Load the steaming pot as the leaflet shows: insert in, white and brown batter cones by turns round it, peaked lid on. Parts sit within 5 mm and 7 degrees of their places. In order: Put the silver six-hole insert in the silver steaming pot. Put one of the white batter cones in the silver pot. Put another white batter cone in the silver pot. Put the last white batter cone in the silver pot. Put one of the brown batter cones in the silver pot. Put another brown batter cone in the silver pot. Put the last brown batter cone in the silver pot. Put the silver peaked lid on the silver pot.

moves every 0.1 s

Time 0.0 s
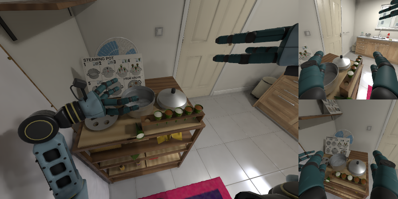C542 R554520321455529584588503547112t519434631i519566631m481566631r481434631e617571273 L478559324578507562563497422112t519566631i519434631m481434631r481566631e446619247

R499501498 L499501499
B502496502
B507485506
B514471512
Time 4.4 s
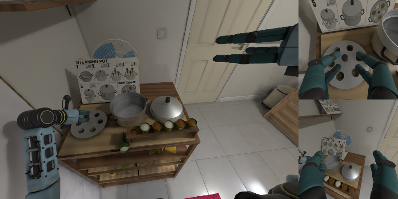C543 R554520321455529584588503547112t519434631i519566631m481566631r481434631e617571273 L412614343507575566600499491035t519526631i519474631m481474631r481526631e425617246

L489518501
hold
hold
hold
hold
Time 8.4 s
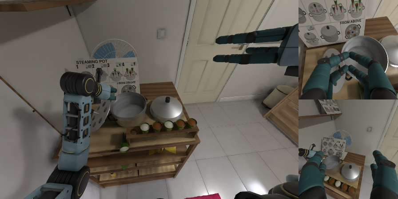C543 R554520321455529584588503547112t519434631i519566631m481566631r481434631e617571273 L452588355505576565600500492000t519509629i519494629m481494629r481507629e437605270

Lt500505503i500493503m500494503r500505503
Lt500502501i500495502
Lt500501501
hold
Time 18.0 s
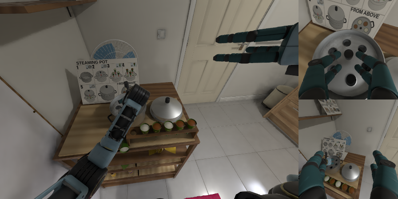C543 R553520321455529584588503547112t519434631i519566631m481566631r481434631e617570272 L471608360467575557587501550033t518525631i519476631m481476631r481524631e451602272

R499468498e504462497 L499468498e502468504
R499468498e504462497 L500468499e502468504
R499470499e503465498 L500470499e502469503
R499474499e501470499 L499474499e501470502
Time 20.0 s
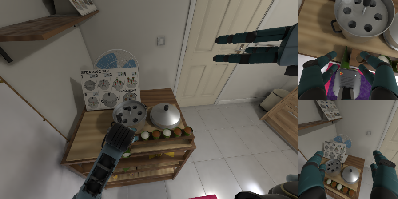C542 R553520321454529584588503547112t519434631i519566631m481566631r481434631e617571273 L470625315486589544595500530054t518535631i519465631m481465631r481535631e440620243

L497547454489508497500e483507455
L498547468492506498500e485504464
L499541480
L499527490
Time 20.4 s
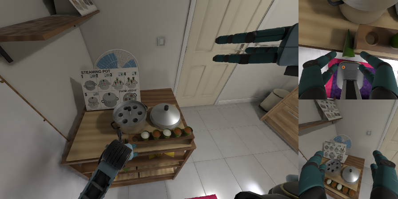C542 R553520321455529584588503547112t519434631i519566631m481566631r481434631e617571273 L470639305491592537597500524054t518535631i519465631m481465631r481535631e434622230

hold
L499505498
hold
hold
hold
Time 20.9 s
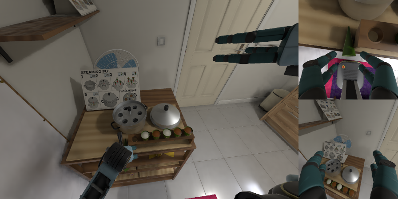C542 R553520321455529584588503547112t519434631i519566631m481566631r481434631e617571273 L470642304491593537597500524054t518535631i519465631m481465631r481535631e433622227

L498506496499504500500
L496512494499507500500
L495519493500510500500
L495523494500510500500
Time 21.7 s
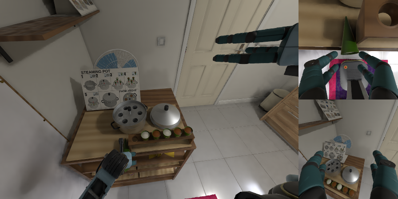C542 R554520321455529584588503547112t519434631i519566631m481566631r481434631e617571273 L469652302495593536599501512048t518533631i519468631m481468631r481532631e428621222

Lt500496499i500507499m500507499r500493499
hold
Lt500496500i500505500m500505500r500495500
Lt500496500i500504500m500504500r500496500
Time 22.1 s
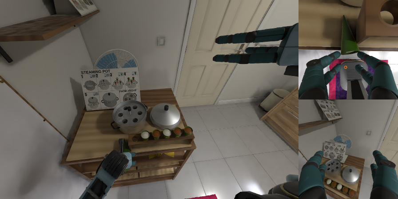C542 R553520321455529584588503547112t519434631i519566631m481566631r481434631e617571273 L469652302495593536599501512037t518528630i519475630m481475630r481525630e428621222

Lt500496500i500504500m500504500
Lt500496500i500504500m500504500r500496500
hold
hold
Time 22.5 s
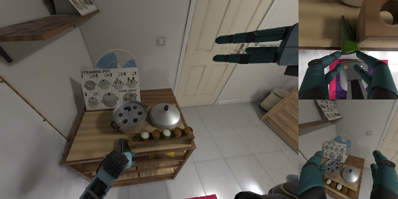C542 R554520321455529584588503547112t519434631i519566631m481566631r481434631e617571273 L469652302495593536599501512033t518526631i519476631m481479630r481521630e428621222

L499487499t500493499i500509498m500506498r500493498
L499474499500499499500t500489497i500516495m500513496r500487496e503500511
L501471500499492499500t500488496i500517494m500514495r500486495
L502478501497485498500t500509501i500488502m500487502r500513502
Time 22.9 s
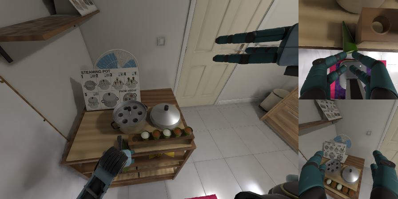C542 R554520321455529584588503547112t519434631i519566631m481566631r481434631e617571273 L469645302495593536599500516008t518515628i519490626m481490627r481509627e429622224

L504486503497483498500t500518503i500478504m500478504r500523504
L505491505497485498500t500516503
hold
L502498502
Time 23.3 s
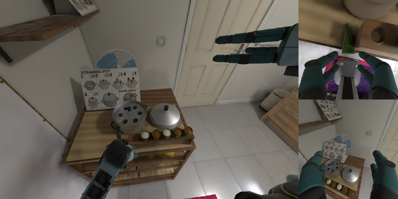C542 R553520321455529584588503547112t519434631i519566631m481566631r481434631e617571273 L470642304491594532595498531048t518532631i519468631m481468631r481532631e436622228

hold
hold
hold
hold
L499501499500501500500
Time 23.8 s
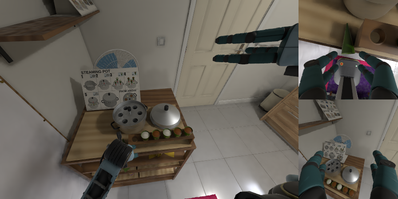C542 R553520321455529584588503547112t519434631i519566631m481566631r481434631e617571273 L471642304491594532595498531049t518533631i519467631m481467631r481533631e437622228

L499501499500503500500
L499501498500505500500
L499501498500506500500
L499501498500507500500
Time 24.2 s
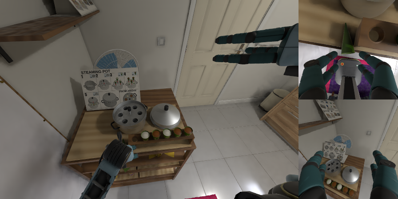C542 R553520321455529584588503547112t519434631i519566631m481566631r481434631e617571273 L470642304493595532596499526049t518533631i519467631m481467631r481533631e436622228

L498501499500507500500
L498501499500507500500
L499501499500506500500
L499501499500506500500
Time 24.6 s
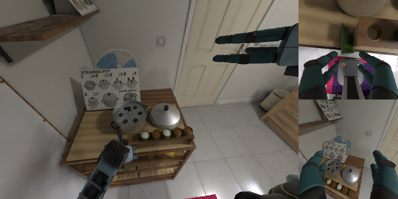C542 R553520321455529584588503547112t519434631i519566631m481566631r481434631e617571273 L470642304495595532598499519049t518533631i519467631m481467631r481533631e434622228

L499501499500506500500
L497501498501506500500
L496501497501505500500
hold
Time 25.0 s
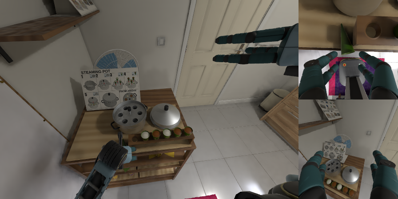C542 R553520321455529584588503547112t519434631i519566631m481566631r481434631e617571273 L470642303497594533599499512049t518533631i519467631m481467631r481533631e432622227

hold
hold
L499501499
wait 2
L499511499e496500499
L499522498e494499495
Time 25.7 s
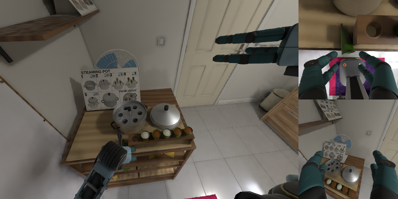C542 R553520321455529584588503547112t519434631i519566631m481566631r481434631e617571273 L469642303497594533599499512049t518533631i519467631m481467631r481533631e431622227

L499529498
L499529498t500495500i500505500m500505500r500494500
L499521499r500490500
L499513499t500495500i500505500m500505500r500495500
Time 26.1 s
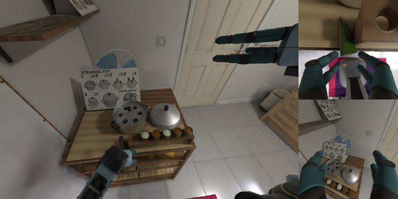C542 R554520321455529584588503547112t519434631i519566631m481566631r481434631e617571273 L469651303497594533599499512043t518529631i519470631m481470631r481529631e430622224

Lt500495500i500505500m500505500r500495500
Lt500495500i500505500m500505500r500496500
Lt500499500i500502500m500502500r500499500
Lt500496499i500506499m500506499r500494499
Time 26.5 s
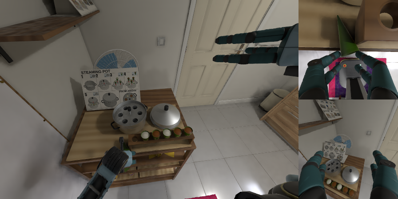C542 R554520321455529584588503547112t519434631i519566631m481566631r481434631e617571273 L469652303497594533599499512033t518524631i519475631m481475631r481524631e429622224

Lt500496499m500506499r500494499
hold
Lt500497499i500504499r500496499
Lt500498500
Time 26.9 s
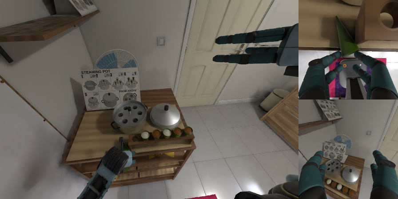C542 R554520321455529584588503547112t519434631i519566631m481566631r481434631e617571273 L469652303497594533599499512027t518521630i519477630m481480630r481519630e429622224

Li500503500r500499500
Li500502500m500499500r500501500
Lt500504500i500498500m500495500r500506501
Lt500512501i500491501m500488501r500513502
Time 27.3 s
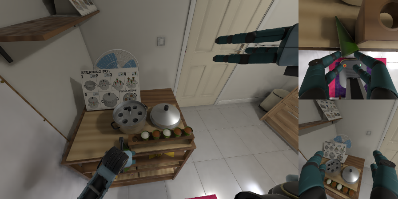C542 R554520321455529584588503547112t519434631i519566631m481566631r481434631e617571273 L469652303497594533599499512030t518522631i519476631m481478630r481521630e429622224

Lt500516501i500487501m500484501r500517501
Li500488500r500514500
Lt500507500m500492500
hold
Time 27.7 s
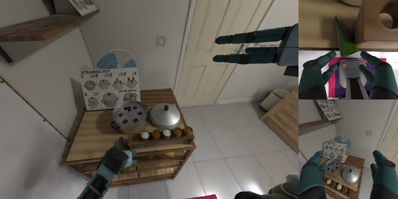C542 R554520321455529584588503547112t519434631i519566631m481566631r481434631e617571273 L469652303497594533599499512057t518536632i519464631m481464631r481536631e429622224

Lr500502500
L500501499500499500500
L501501502500495500500
L503500505500491500500
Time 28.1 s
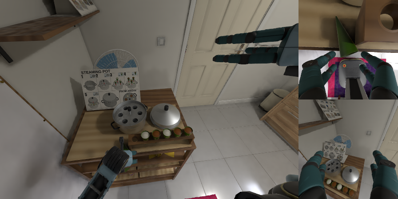C542 R554520321455529584588503547112t519434631i519566631m481566631r481434631e617571273 L470652304496594533599499515058t518537631i519463631m481463631r481537631e430622224

L504500508500489501500
L504500508500489501500
hold
L500500502500496500500t500494500i500506500m500506500r500494500
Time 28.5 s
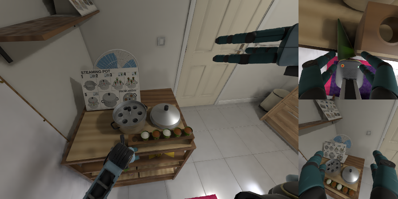C542 R553520321455529584588503547112t519434631i519566631m481566631r481434631e617571273 L471652306492594532597500525058t518537631i519463631m481463631r481537631e435622227

L497501499t500488500i500512500m500512500r500488500
L495501497t500488500i500512500m500512500r500488500
L495501496t500497499i500504499m500504499r500496499
L495501497t500497499i500505499m500505499r500495499
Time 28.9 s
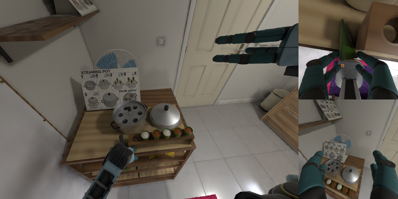C542 R553520321455529584588503547112t519434631i519566631m481566631r481434631e617571273 L470652306492594532597500526040t518528631i519472631m481474631r481527631e435622226

L496501498t500496499i500507499m500505499r500495499
Lt500495499
hold
hold
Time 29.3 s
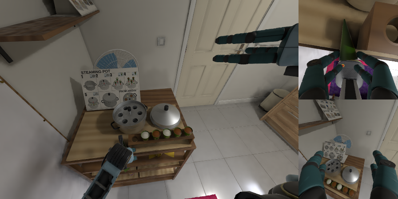C542 R553520321455529584588503547112t519434631i519566631m481566631r481434631e617571273 L469652305492594532597500526037t518526631i519473631m481478630r481522630e434622226

L490501497m500501500r500499500
L481500496i500506499m500501500r500499500
L471500498e480498494
L466501502500502500500t500495500i500507499m500502500r500498500
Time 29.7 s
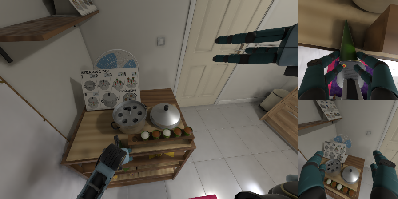C542 R553520321455529584588503547112t519434631i519566631m481566631r481434631e617571273 L463652305492594532597500526036t518526631i519474631m481479630r481521630e431622224

L465501512500504500500
L467501520500507500500
L470501527500508500500
L473501529500508500500
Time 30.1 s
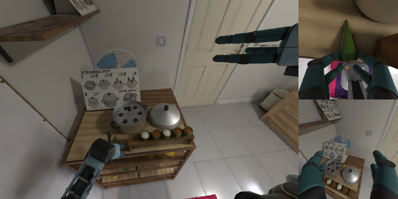C542 R554520321455529584588503547112t519434631i519566631m481566631r481434631e617571273 L453652312494595532598500519035t518525631i519474631m481481630r481520630e425621226

L476501526500507500500
L481500521t500497499i500505499
L488500513t500499500i500502500
Lt500501500i500499500m500499500r500501500
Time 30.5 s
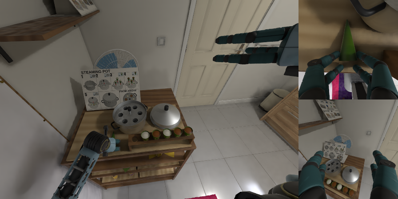C542 R554520321455529584588503547112t519434631i519566631m481566631r481434631e617571273 L447652319496595532599499514036t518526631i519473631m481481630r481520630e422620232

Lt500503500i500497500m500496500r500504500
L499500500t500505500i500495500m500494500r500506500
Lt500510500i500489500m500486501r500514501
Lt500508500i500493500
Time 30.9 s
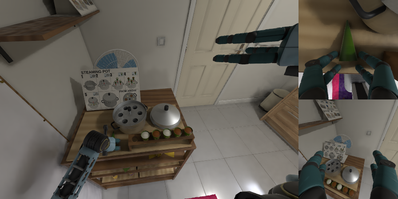C542 R554520321455529584588503547112t519434631i519566631m481566631r481434631e617571273 L447652319496595532599499514051t518533631i519466631m481472631r481529631e422620232

Lt500504500m500491501r500509501
Lm500495500
hold
hold
Lr500501500
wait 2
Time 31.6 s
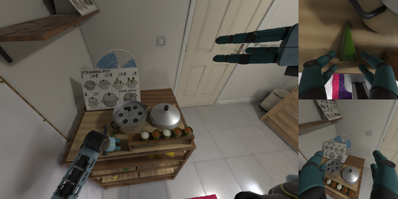C542 R554520321455529584588503547112t519434631i519566631m481566631r481434631e617571273 L447652319496595532599499514055t518535631i519464631m481465631r481535631e422620232

L499499503505500501500
L498497506510499502500
L498496509515498503500e494499489
L497496509518497503500e494499486
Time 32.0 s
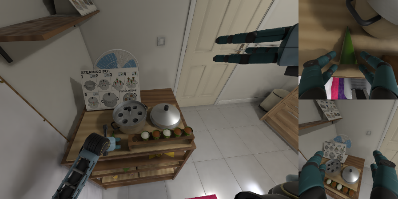C542 R554520321455529584588503547112t519434631i519566631m481566631r481434631e617571273 L446651322493590542599500515055t518535631i519464631m481465631r481535631e421620230

L497496509517497503500e495499486
L498497509515498503500t500494500i500506500m500506500r500494500e497500489
L499499506510499502500t500488500i500512500m500512500r500488500
Lt500488500i500512500m500512500r500488500
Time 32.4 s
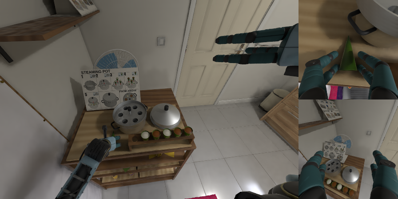C542 R554520321455529584588503547112t519434631i519566631m481566631r481434631e617571273 L446649325490582556598501517040t518527632i519471632m481471631r481528631e420619226

Lt500497499i500504499m500504499r500496499
Lt500499499i500504499m500505499r500494499
Lt500500499i500503499r500494498
Lm500506499
hold
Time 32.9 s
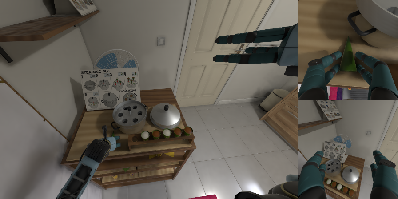C542 R554520321455529584588503547112t519434631i519566631m481566631r481434631e617571273 L446649325490582556598501518031t518524630i519477630m481472631r481527631e420619226

hold
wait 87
L499488499
L499474499501500500500
L500456499504500500500
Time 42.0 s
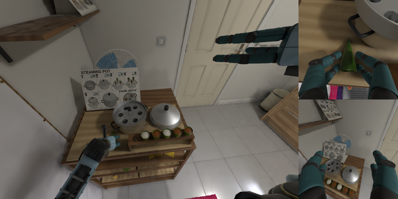C542 R554520321455529584588503547112t519434631i519566631m481566631r481434631e617571273 L446646325490582556598500518031t518524630i519477630m481472631r481527631e420619226

L500444499508500501500e497499510
L500438499512500502500e496498510
L500436500514500503500e496498512
L502436505511500502500e502498525
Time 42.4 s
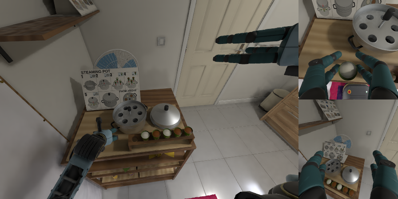C542 R554520321455529584588503547112t519434631i519566631m481566631r481434631e617571273 L446626325488575565598500517031t518524630i519477630m481473631r481526631e419619229

L503437513e509496543
L506441525503501501500e515492560
L509446535e518487568
L511455545500502500500e520480570
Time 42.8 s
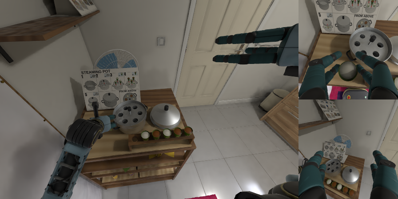C542 R554520321455529584588503547112t519434631i519566631m481566631r481434631e617571273 L448606333488571570599500517031t518524630i519477630m481473631r481526631e423617245

L513464552498503499500e521474567
L514473558495503499500e522467565
L515480562492503499500
L515485564490503498500
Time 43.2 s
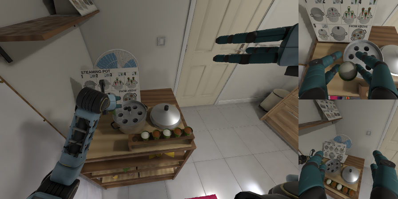C542 R554520321455529584588503547112t519434631i519566631m481566631r481434631e617571273 L453596351490575565599501514031t518524630i519477630m481473631r481526631e430608266

L515489565490503498500
L515498563492502498500
L514508558
L510519543
